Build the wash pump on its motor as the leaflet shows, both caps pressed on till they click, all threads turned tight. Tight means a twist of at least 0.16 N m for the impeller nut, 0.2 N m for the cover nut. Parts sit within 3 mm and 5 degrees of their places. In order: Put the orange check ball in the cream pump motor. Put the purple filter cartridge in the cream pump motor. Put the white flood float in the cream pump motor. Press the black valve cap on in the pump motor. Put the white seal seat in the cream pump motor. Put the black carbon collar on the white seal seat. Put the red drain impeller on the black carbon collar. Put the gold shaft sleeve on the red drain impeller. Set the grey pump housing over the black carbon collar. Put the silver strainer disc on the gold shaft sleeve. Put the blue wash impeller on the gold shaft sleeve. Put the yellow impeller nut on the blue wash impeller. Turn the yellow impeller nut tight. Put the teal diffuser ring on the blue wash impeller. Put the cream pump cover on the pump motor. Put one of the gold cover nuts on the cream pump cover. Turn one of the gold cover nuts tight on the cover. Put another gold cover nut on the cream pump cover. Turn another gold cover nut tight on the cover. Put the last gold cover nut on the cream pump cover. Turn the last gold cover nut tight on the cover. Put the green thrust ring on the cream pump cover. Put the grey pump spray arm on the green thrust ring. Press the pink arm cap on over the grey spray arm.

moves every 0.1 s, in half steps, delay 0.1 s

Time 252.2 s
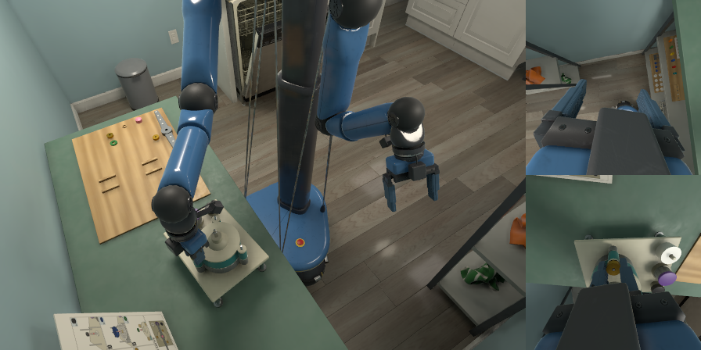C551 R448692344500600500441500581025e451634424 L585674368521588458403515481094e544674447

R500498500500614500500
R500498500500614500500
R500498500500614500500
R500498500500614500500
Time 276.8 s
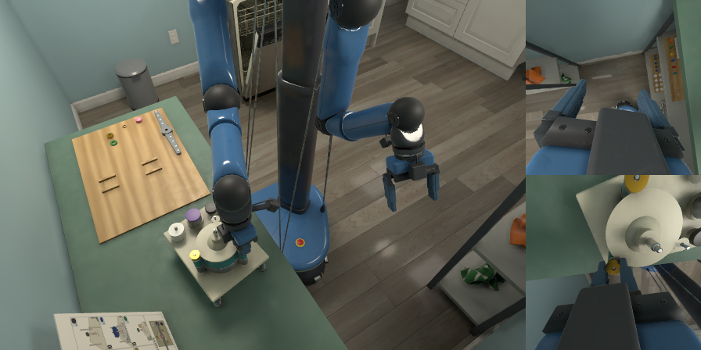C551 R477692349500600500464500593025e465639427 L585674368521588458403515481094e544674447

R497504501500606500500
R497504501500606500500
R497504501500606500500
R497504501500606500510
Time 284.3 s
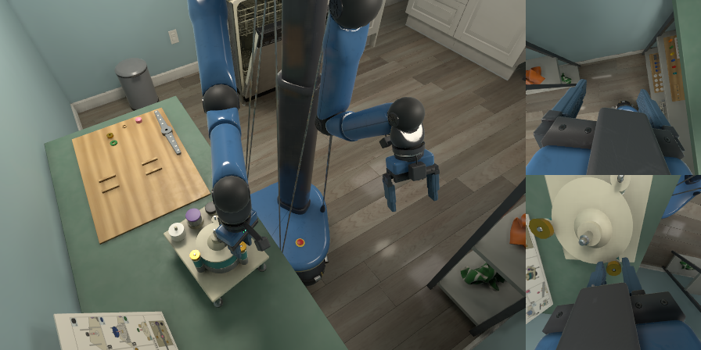C551 R477692348500600500540500592032e465639428 L585674368521588458403515481094e544674447

R502500501500386500500
R500500500500386500500
R500500500500386500500
R500500500500386500500
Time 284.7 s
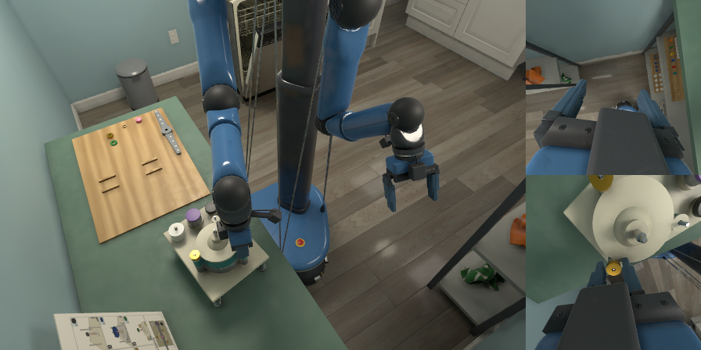C551 R477692348500600500456500590032e465639428 L585674368521588458403515481094e544674447

R499500502500388500500
R499498502500388500500
R500498500500386500500
R500500500500386500500
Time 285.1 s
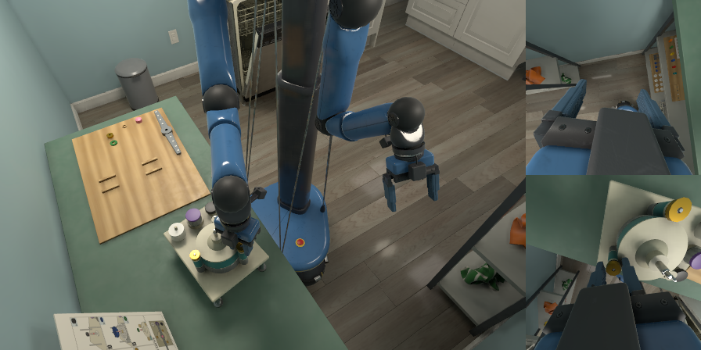C551 R477692349500600500403500525032e465639428 L585674368521588458403515481094e544674447

R500500500500386500500
R500500500499388502500
R500498500499388502500
R499500502500386500500
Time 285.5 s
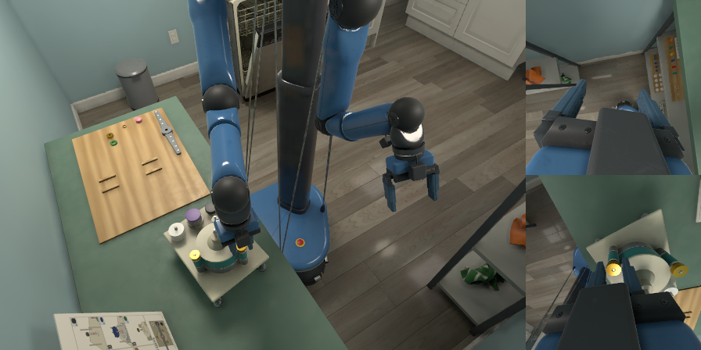C551 R477692348500600500419500442032e465639427 L585674368521588458403515481094e544674447

R500500500500386500500
R500500500500386500500
R500498500500386500500
R499500502500386500500
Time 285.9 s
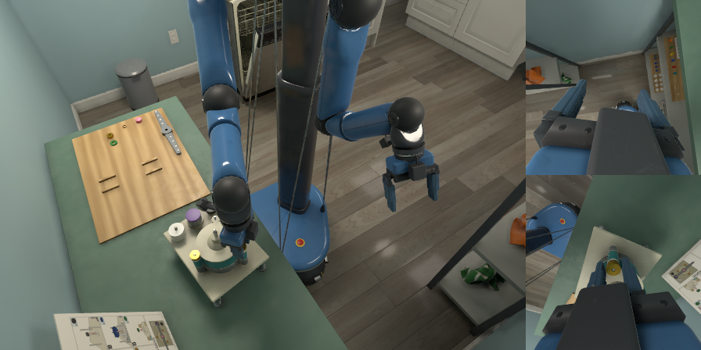C551 R477692348500600500503500400032e465638427 L585674368521588458403515481094e544674447

R500500500500386500500
R502500501500388500500
R502498501500388500480
R499500502500386500500
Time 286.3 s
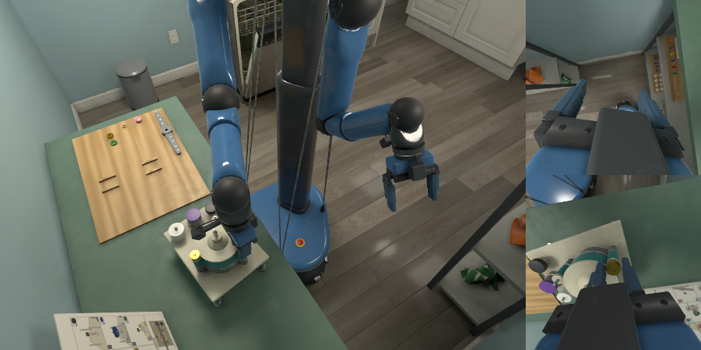C551 R477692348500600500571500429032e465638427 L585674368521588458403515481094e544674447

R499500502498402499500
R500500500500484500500
R500500500500568500500
R500500500500606500500
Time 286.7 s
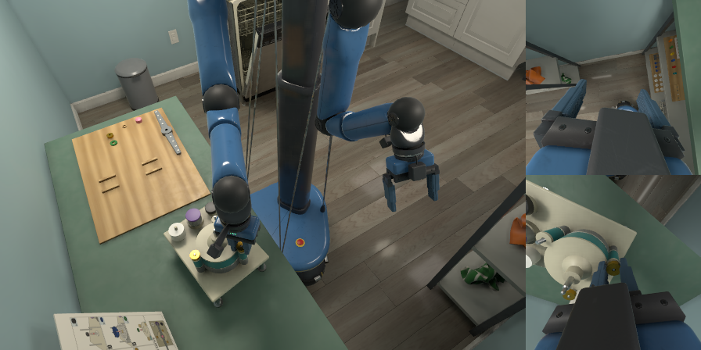C551 R477692349500600500591500459025e465638427 L585674368521588458403515481094e544674447

R500500500500614500500
R500500500500614500500
R500500500500614500500
R500500500500612500500
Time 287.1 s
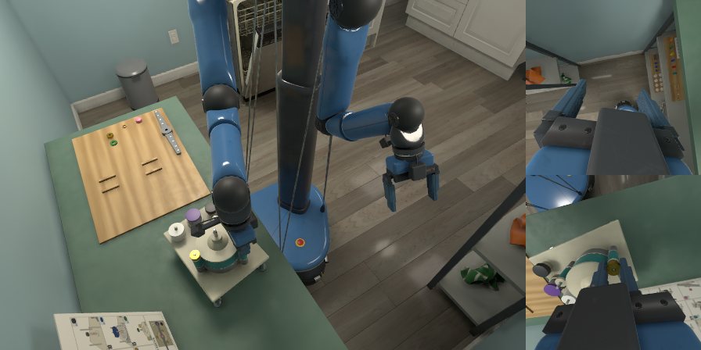C551 R477692349500600500528500404025e465639427 L585674368521588458403515481094e544674447

R500498500500612500500
R500498500500614500500
R500498500500614500500
R500498500500614500500
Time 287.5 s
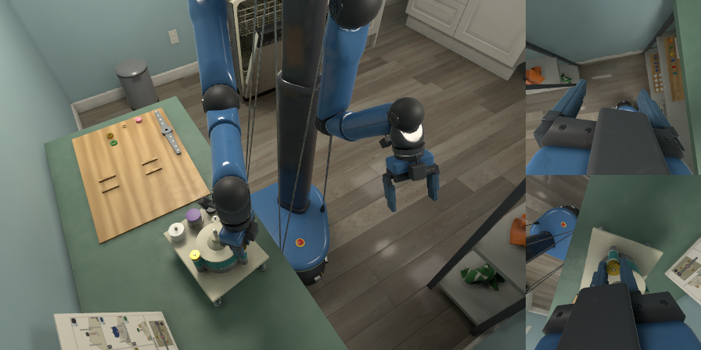C551 R477692349500600500445500416025e465639428 L585674368521588458403515481094e544674447

R500498500500614500500
R500498500500614500500
R500498500500614500500
R500498500500614500500
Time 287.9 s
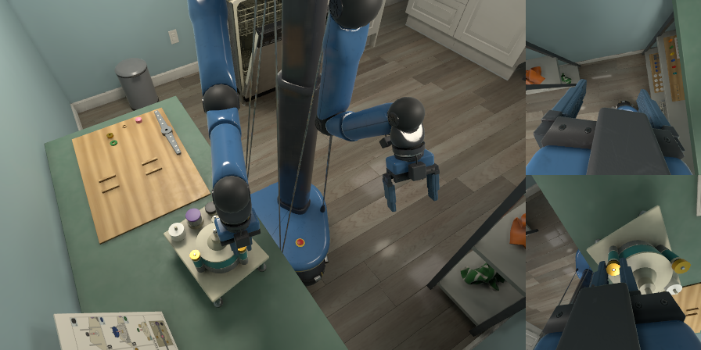C551 R477692348500600500401500488024e465639427 L585674368521588458403515481094e544674447

R500498500500612500500
R500498500500612500500
R500498500500614500500
R500498500500614500500
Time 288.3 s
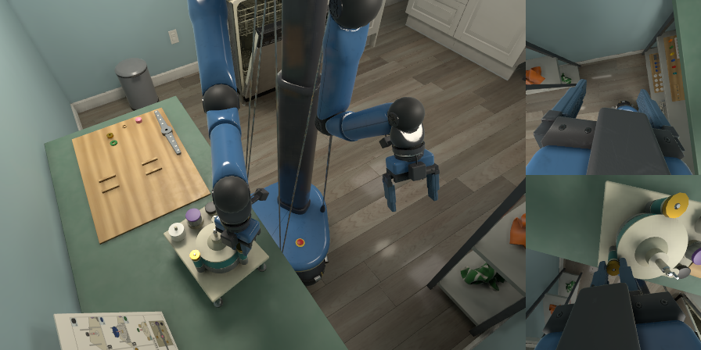C551 R477692348500600500426500568023e465639427 L585674368521588458403515481094e544674447

R500498500500614500500
R500498500500614500500
R500498500500614500500
R500498500500614500500
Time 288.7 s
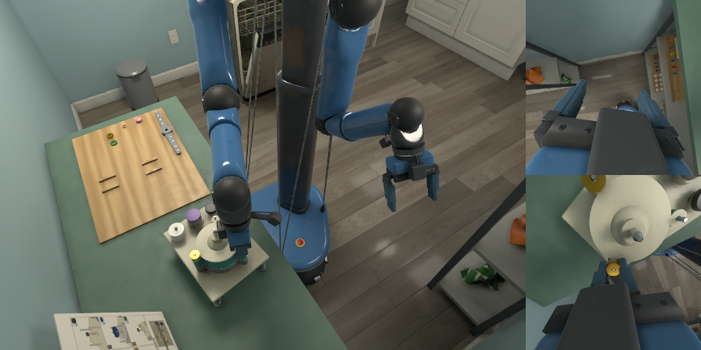C551 R477692349500600500504500600023e465639427 L585674368521588458403515481094e544674447

R500498500500612500510
R500498500500612500509
R500498500500606500500
R500498500500566500500
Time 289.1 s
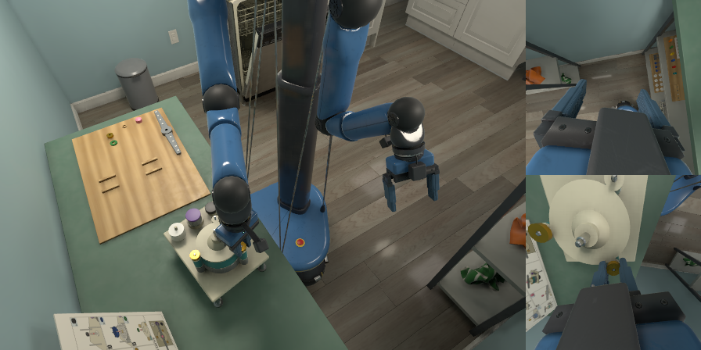C551 R477692349500600500578500562023e465639427 L585674368521588458403515481094e544674447

R500498500500524500500
hold
hold
hold
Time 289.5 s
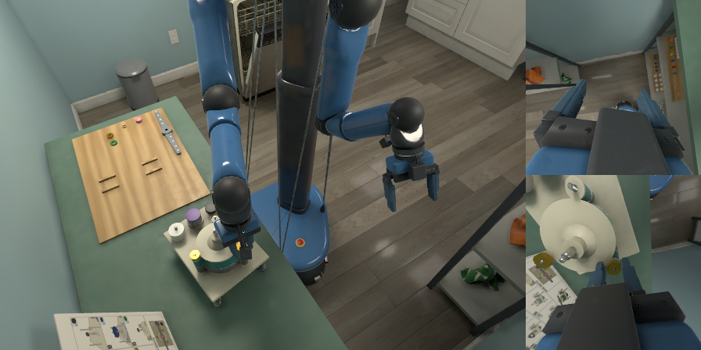C551 R477692348500600500589500545032e465638427 L585674368521588458403515481094e544674447

hold
R499500502500450500500
R499500502500402500500
R500500500500388500500
R500500500500388500500
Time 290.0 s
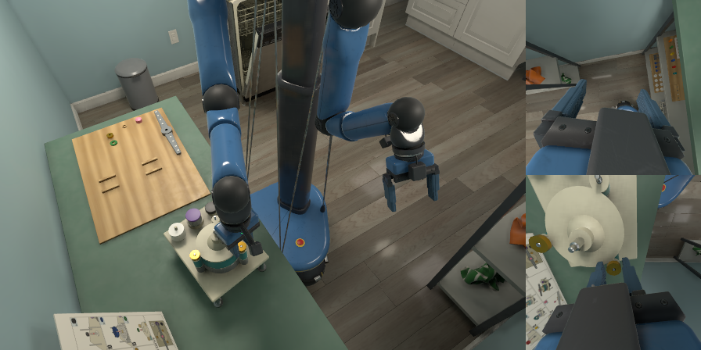C551 R477692349500600500559500581032e465639427 L585674368521588458403515481094e544674447

R500500500500386500500
R502500501500386500500
R502500501500386500500
R500500500500386500500
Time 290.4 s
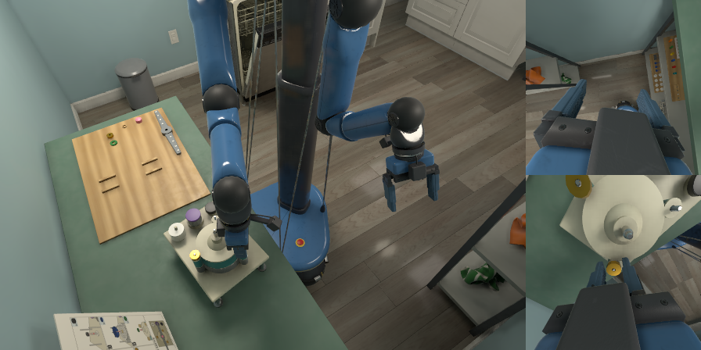C551 R477692348500600500476500597032e465639427 L585674368521588458403515481094e544674447

R500498500500386500500
R500498500500388500500
R499500502500388500500
R499500502500386500500
